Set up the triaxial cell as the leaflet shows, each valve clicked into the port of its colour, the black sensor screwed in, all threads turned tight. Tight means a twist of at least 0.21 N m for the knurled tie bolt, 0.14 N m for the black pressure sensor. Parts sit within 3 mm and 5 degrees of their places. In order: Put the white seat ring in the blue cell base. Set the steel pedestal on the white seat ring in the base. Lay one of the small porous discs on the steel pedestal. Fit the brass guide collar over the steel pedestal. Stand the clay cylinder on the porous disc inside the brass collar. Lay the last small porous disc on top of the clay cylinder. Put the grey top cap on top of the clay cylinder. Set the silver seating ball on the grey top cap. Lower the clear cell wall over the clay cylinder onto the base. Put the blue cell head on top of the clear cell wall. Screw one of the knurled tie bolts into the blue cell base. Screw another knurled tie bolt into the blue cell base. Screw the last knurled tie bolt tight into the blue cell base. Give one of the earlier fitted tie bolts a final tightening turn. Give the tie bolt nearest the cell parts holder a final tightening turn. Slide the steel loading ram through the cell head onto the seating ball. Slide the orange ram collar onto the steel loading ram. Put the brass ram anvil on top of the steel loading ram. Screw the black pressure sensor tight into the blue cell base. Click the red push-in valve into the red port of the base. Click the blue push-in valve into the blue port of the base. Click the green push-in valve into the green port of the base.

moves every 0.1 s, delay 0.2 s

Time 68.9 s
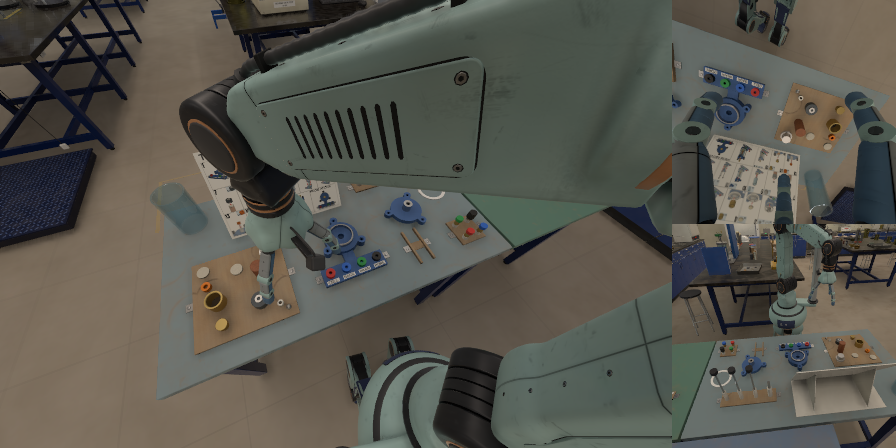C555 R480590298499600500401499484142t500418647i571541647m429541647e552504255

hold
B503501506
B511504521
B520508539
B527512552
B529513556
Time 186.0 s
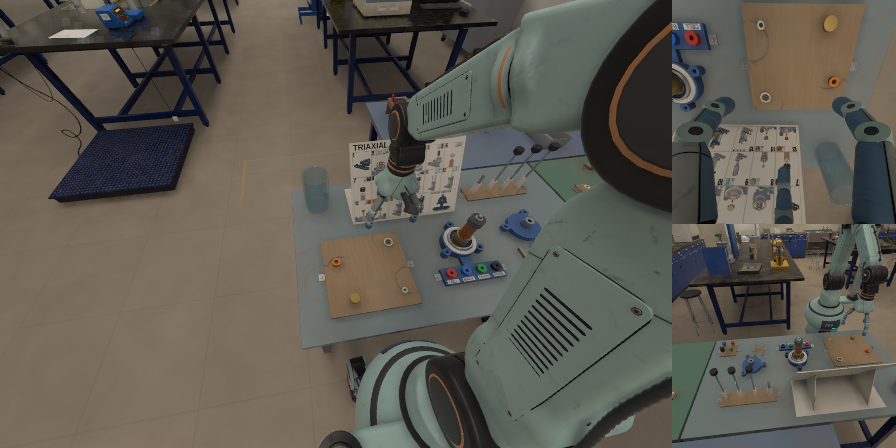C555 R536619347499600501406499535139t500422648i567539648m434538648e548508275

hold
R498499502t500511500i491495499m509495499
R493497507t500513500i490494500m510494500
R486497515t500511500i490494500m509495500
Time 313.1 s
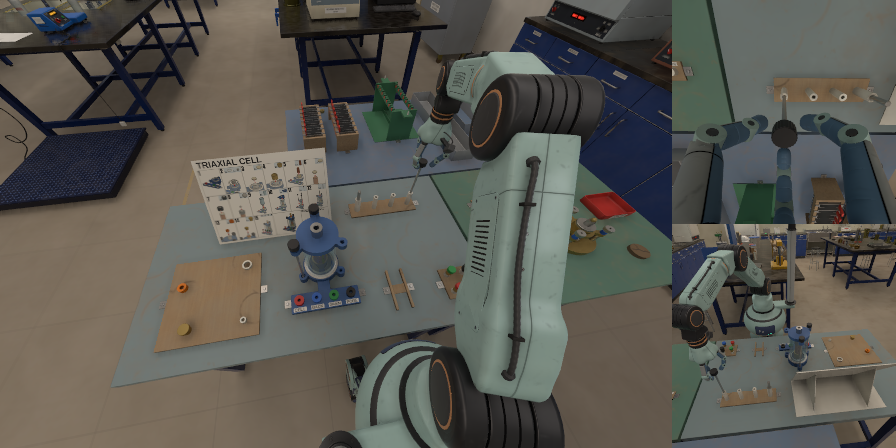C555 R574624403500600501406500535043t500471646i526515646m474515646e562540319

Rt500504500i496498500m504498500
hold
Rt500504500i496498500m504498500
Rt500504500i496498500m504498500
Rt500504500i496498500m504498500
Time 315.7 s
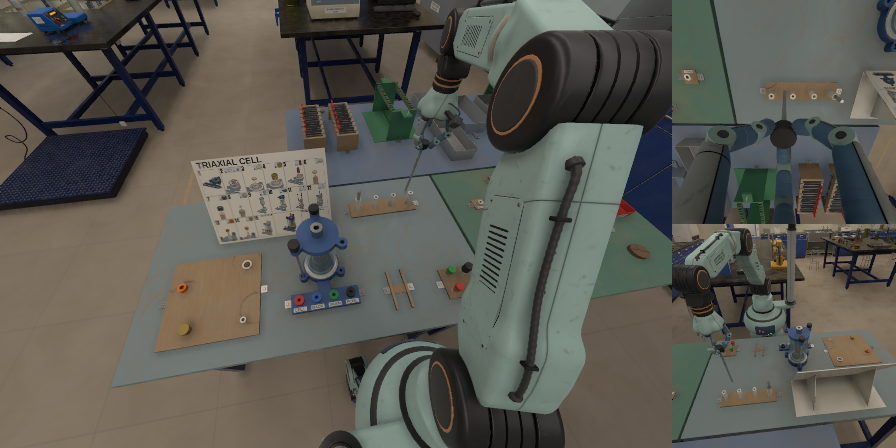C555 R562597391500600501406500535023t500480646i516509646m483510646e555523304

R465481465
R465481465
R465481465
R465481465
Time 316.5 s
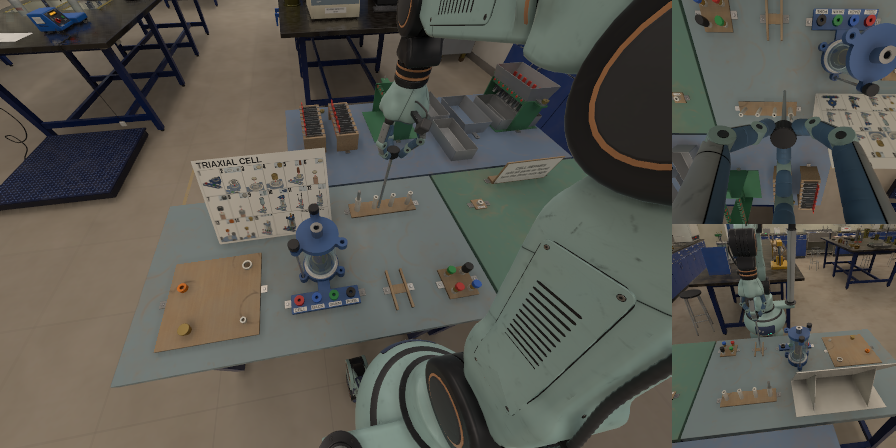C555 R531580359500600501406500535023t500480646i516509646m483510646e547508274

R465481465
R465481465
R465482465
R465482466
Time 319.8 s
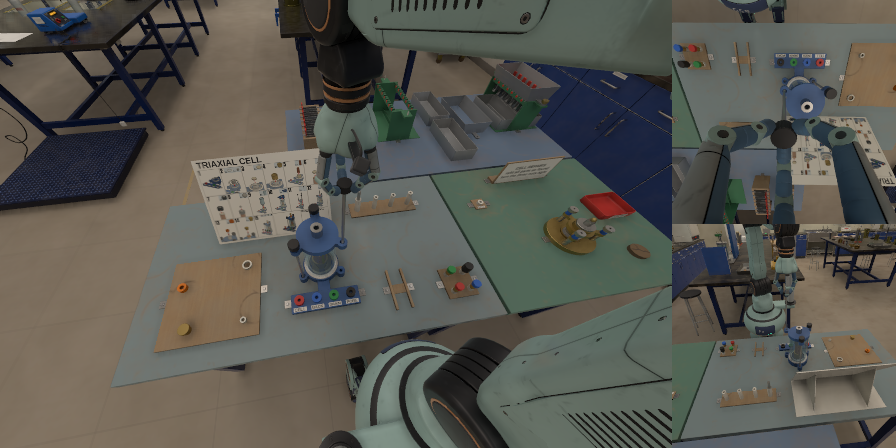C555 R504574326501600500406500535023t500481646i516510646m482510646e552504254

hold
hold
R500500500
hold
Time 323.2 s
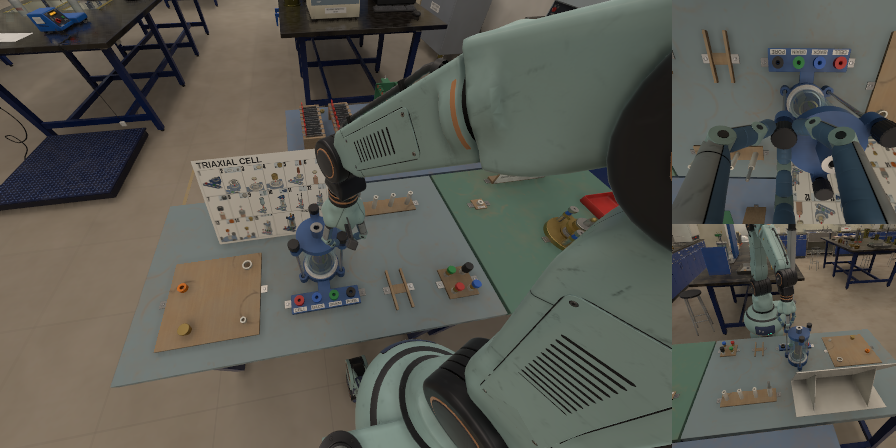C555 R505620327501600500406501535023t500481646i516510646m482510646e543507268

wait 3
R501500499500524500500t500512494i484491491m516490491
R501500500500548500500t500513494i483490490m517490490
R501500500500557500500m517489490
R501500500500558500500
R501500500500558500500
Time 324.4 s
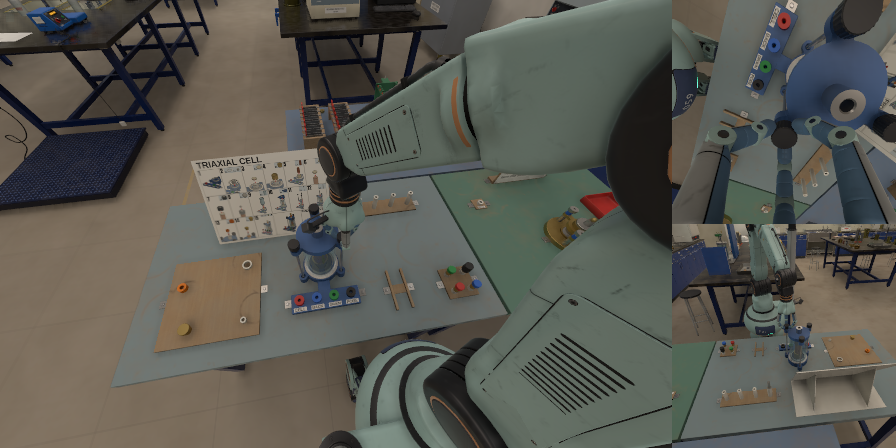C555 R505620327499600499511501599023t500481645i518509646m484511646e544507268

R502500499500557500500
R502500499500559499500
R501500498499558499500
R501500498499557500500
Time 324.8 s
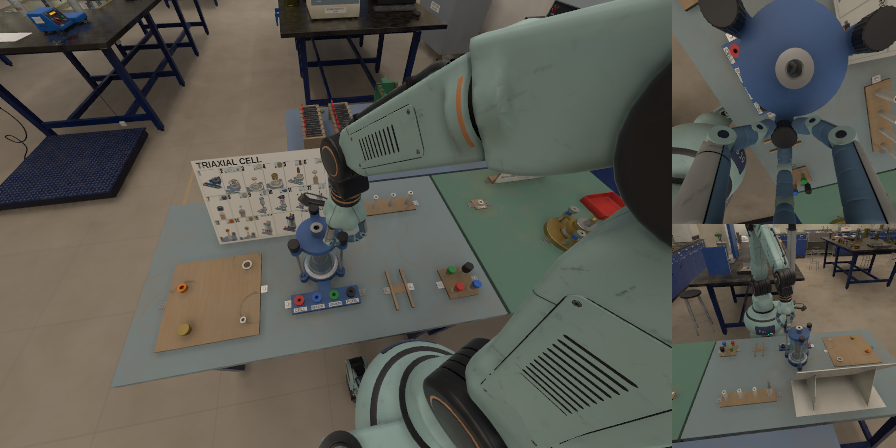C555 R505620327497600500583502556023t500481646i517509646m483510645e544506267

R501500498500559500500
R501500498500559499500
R501500498500554499500
R501500498500534500500
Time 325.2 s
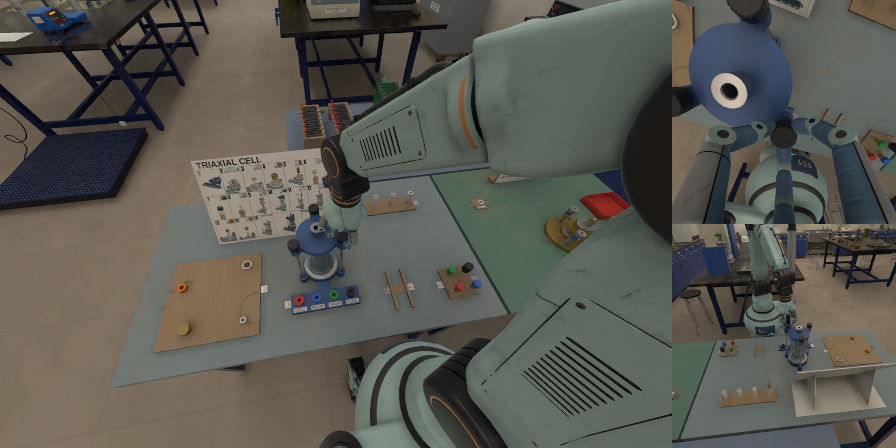C555 R505620327497600501596503473023t500480646i517508646m483510645e544506267

R501500498500512500500i481493490
hold
hold
R500500499500500500500
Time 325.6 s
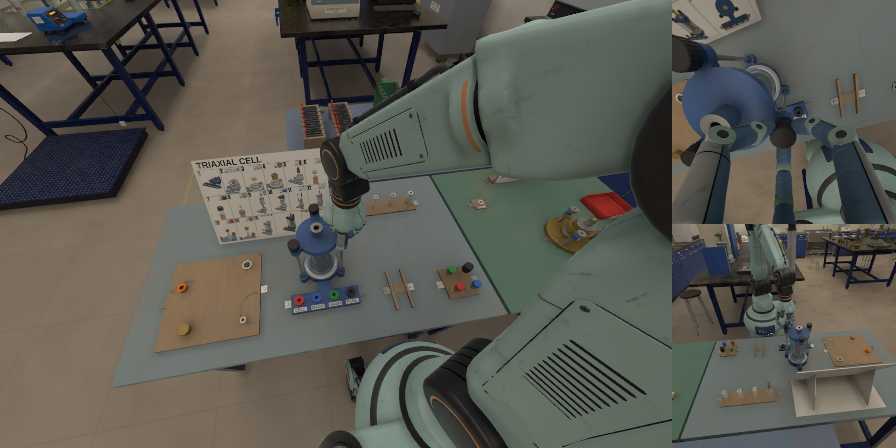C555 R505620327498600502577503436023t500480646i517508646m483510645e544506266

hold
hold
Rt500514493m515489492
R500500500500500500500
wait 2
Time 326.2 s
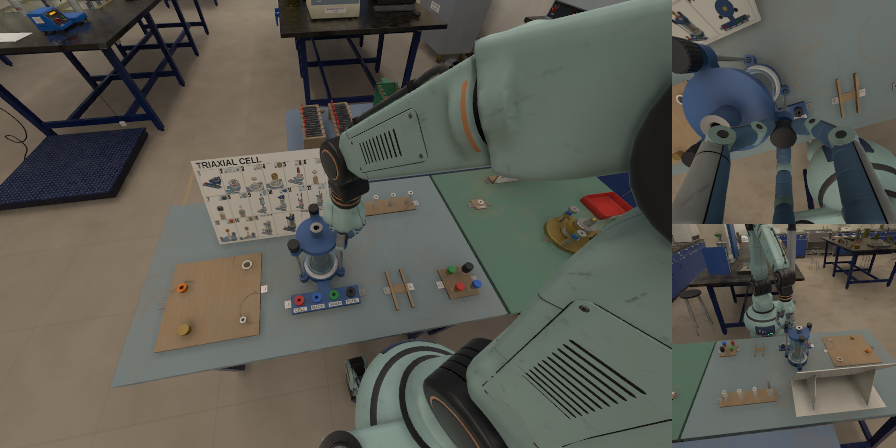C555 R505620327498600502577503436023t500480646i517509646m483510646e544506266

hold
hold
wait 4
R500500499500497500500t500508497i490496496m509494496
R501500498499490499500t500501500i499500500m501499500
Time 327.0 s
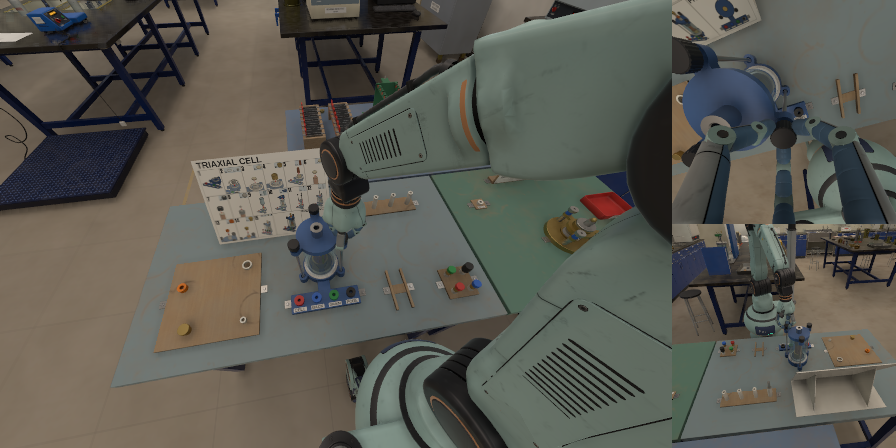C555 R505620327498600502577503436023t500481645i516509646m482510646e544506267

R501500498499471499500t500498500i502501500m498501500
R500500499499452498500t500498500i503501500m498502500
R500500500499444498500t500499499
R499500502500443500500
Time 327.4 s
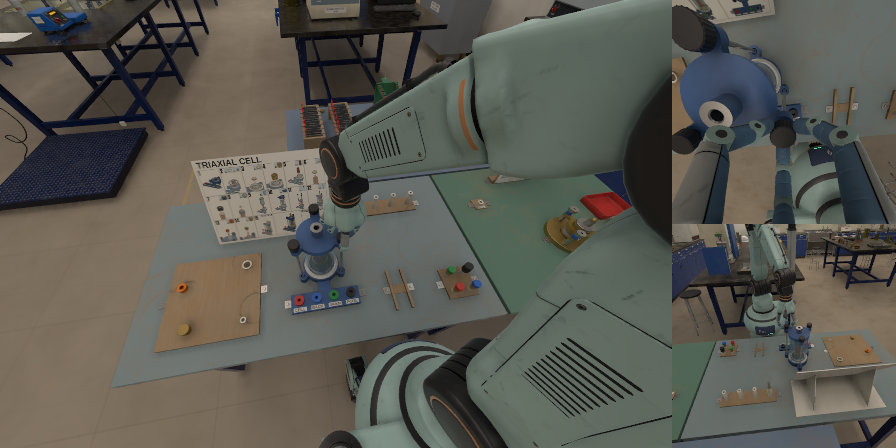C555 R505620326499600500596501473028t500477646i519511646m481510646e544506267

R500500502500442501500
R500499500500443500500i501501500m499501500
R500499500500443500500t500499501
R500500500500442500500
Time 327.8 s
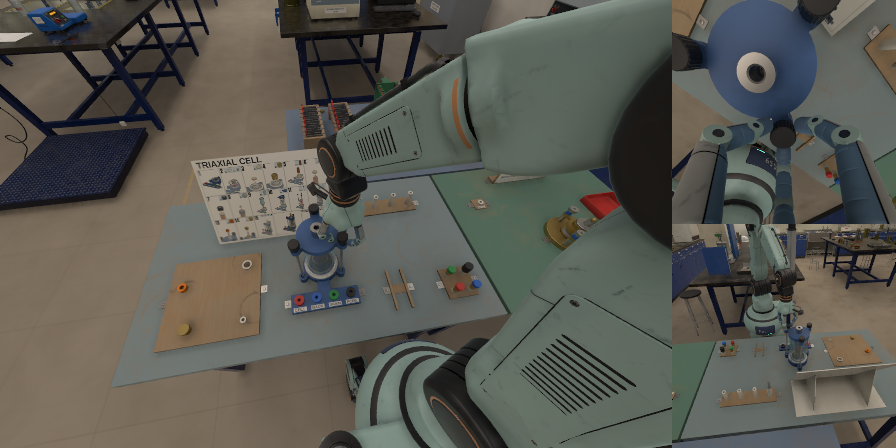C555 R505620327500600500583500555030t500477645i520511646m480511646e543506268

R500500500500443500500i501501500m499501500
R500500500500443500500t500499500i501501500
R500500500500443501500t500499500
R500500500500443501500
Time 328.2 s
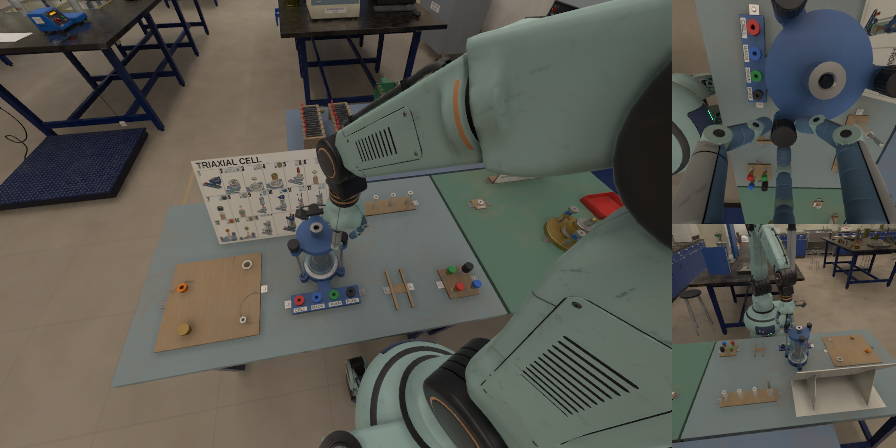C555 R505620327500600501512499599033t500476646i521512646m479512646e543506267

R500500500500443500500
R500500500500442500500
R500500500500443500500
R500500500500442500500
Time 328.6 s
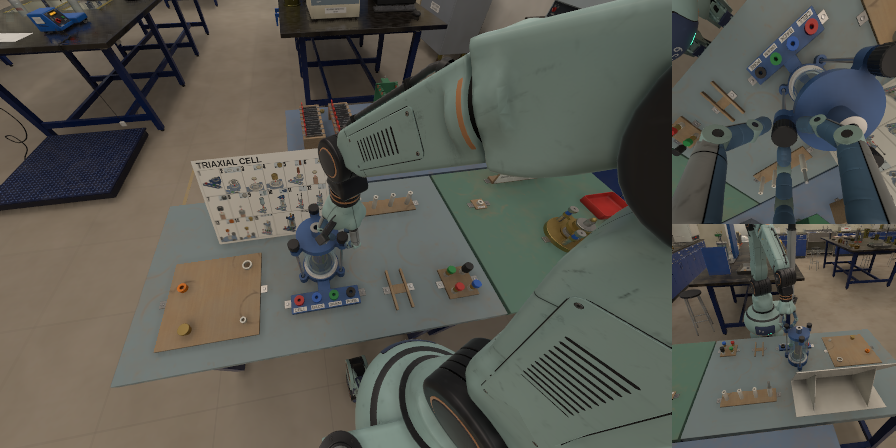C555 R505620327499600501432499573034t500475646i521512646m478513646e544506267

R500501500500442500500
R500501500500443500500
R500500500501443500500
R500499500501442500500
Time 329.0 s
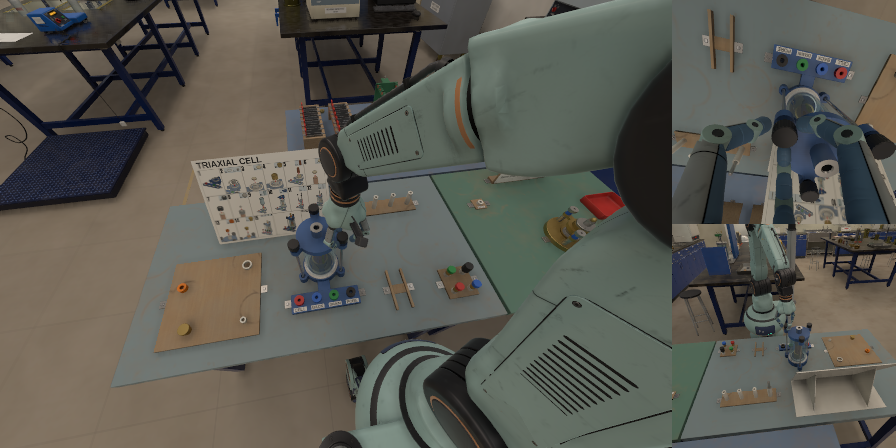C555 R505620327499600500400499496034t500475646i521512646m478513646e543506268

R500500500500443500500
R500500500500443500500
R500500500500443500500
R500500500500443500500
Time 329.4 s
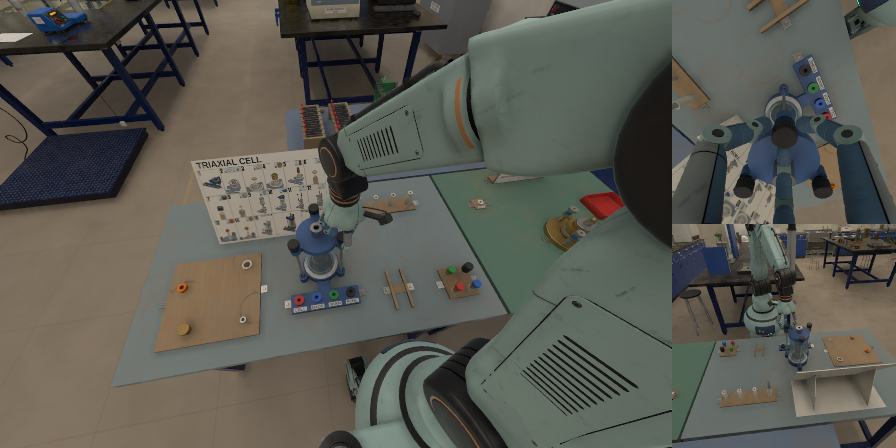C555 R505620327499600500439499421034t500475646i521512646m478513646e544506267

R500500500500442500500
R500500500500447500500
R500500500500467500500
hold
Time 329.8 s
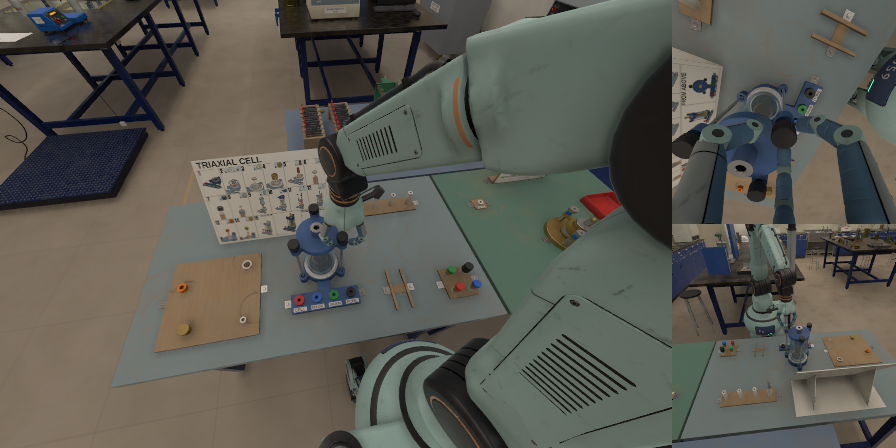C555 R505620327499600500519500402034t500475646i521512646m478513646e543507268

hold
R500500500500500500500
hold
Rt500504500i496498500m504498500
hold
Rt500504500m504498500
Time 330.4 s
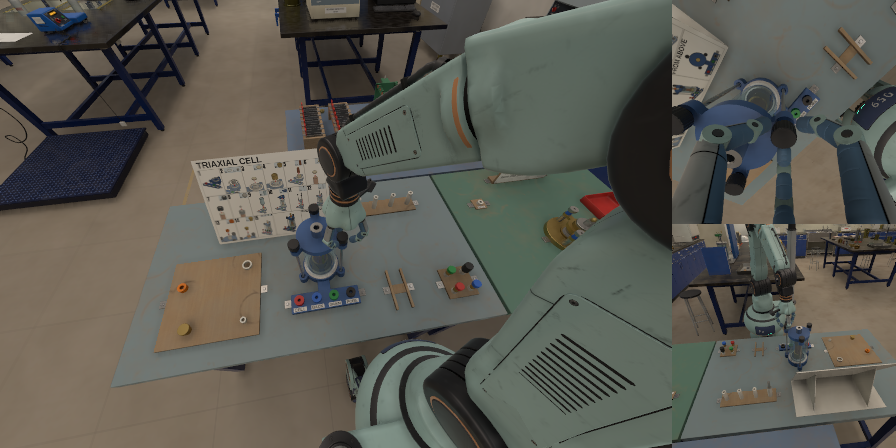C555 R505620327499600500529500404032t500476646i521512646m479512646e543507268

Rt500504500i496498500m504498500
Rt500499500i496498500m499500500
Rt500503499i497498499m504497498
Rt500509496i490494494m511493494
Rt500512495i488493493m515492493
R500500500500504500500
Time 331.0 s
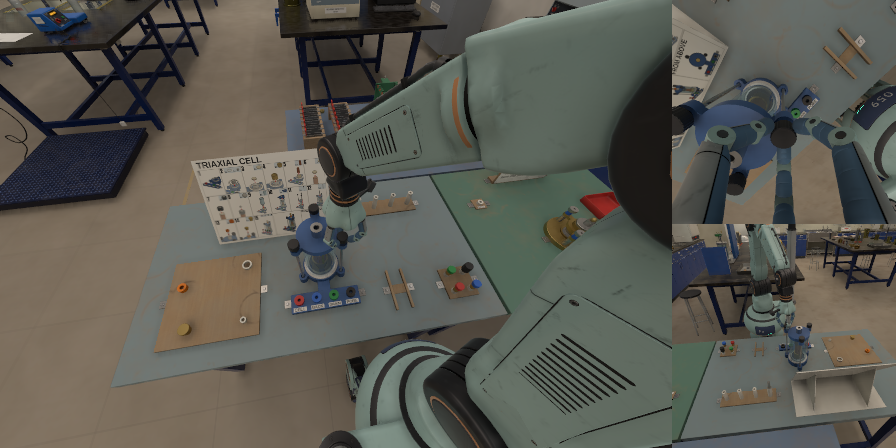C555 R505620327499600500529500404025t500480646i517510646m482510646e543507268

R500500500500524500500t500510496m513492494
R500500500500546500500
R500499500500556500500t500510495i487493493m513491493
R499500500500558500500t500512495i485492492m515490492
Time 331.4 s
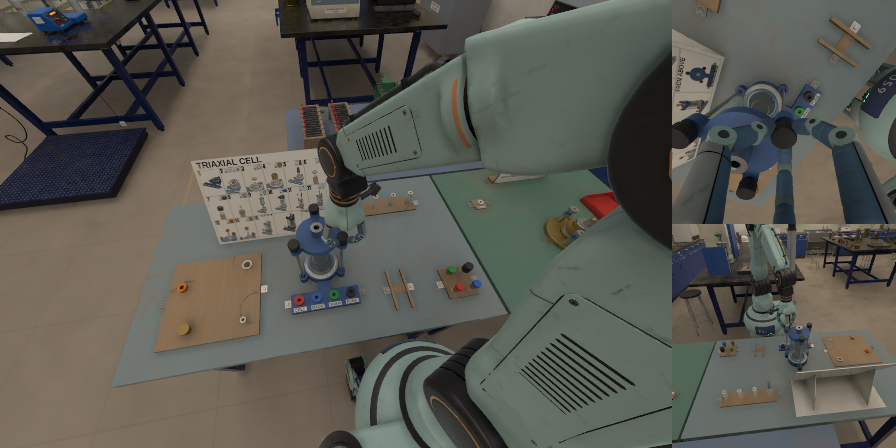C555 R505620327499600500493500400024t500480646i517509646m483511646e543506268

R499500500500559500500t500513494i483491491m517488491
R499499500500558500500t500514493i482491490m517488490
R499500501500558500500
R499500501500559500500m516488490
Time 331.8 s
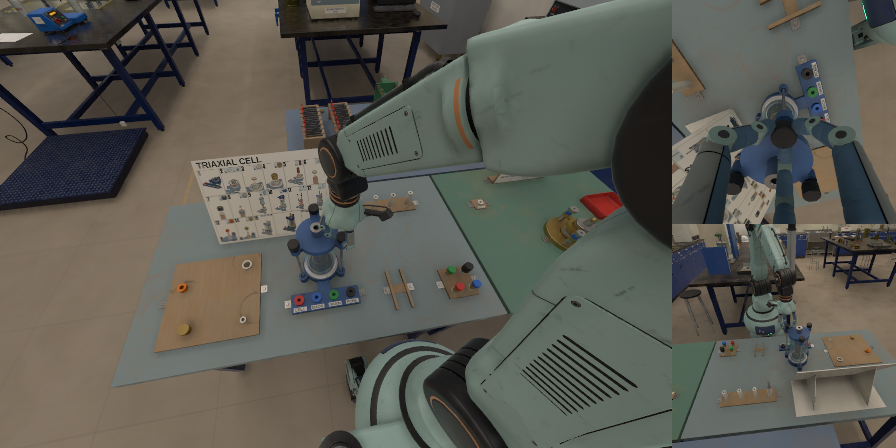C555 R504620327499600500419499441023t500480646i517509646m484511646e543506267

R499499501500559500500
R499500501500558500500
R499500501500558500500
R500499501500559500500i481493490
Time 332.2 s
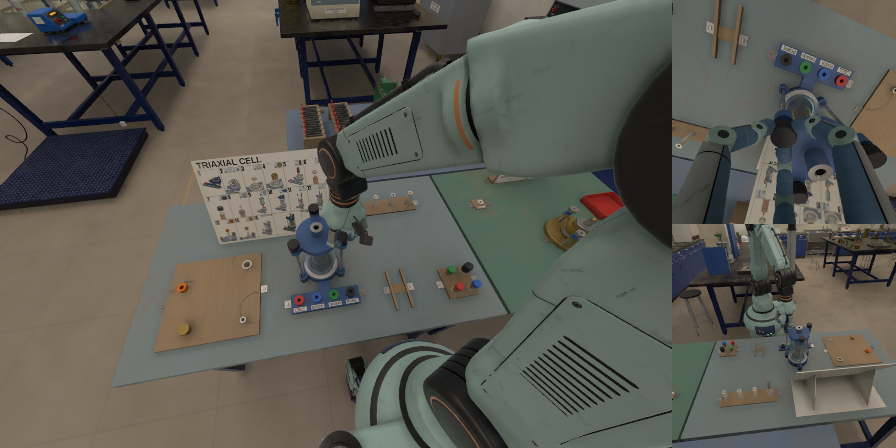C555 R504620327499600501403499525023t500480646i517508646m484510646e543506267

R500499502500559500500
R500500502500558500500
R500500502500558500500
R500499502500559500500
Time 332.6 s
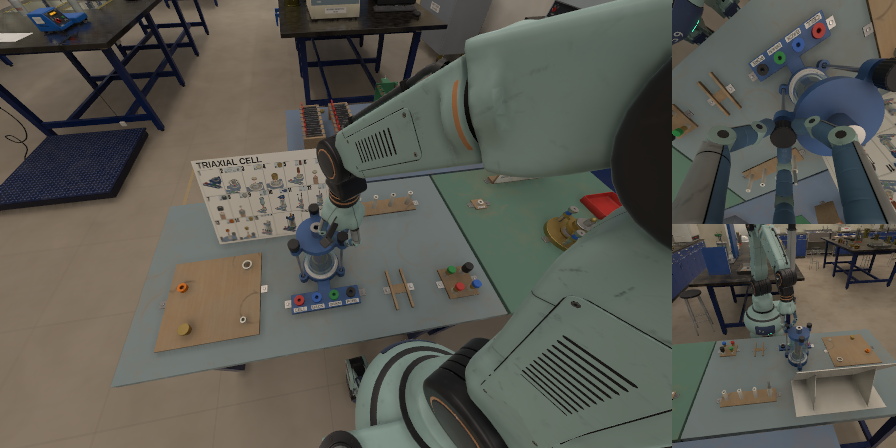C555 R504620327500600501457499590023t500480646i517508646m483510646e543506268

R500499501500558500500
R501500501500558500500
R501500501500558500500
R501499501500558500500
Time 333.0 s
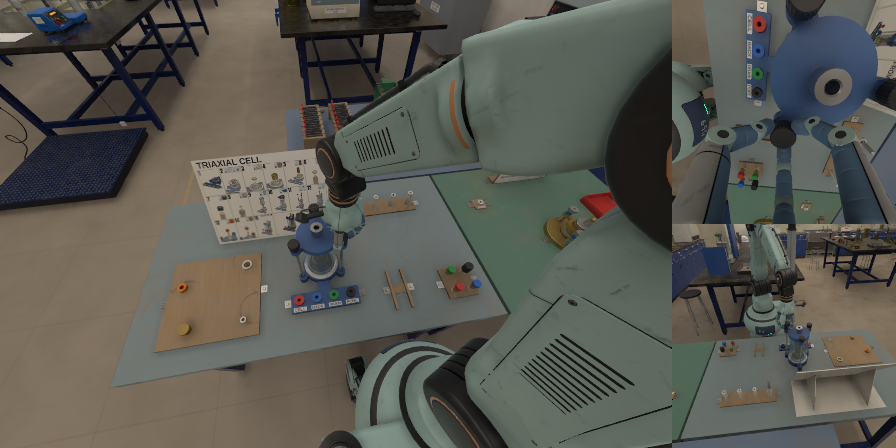C555 R504620327500600500543500590023t500480646i516509646m483510646e543507268

R501499501500559500500
R501500501500558500500
R501500500500558500500
R500499500500558499500
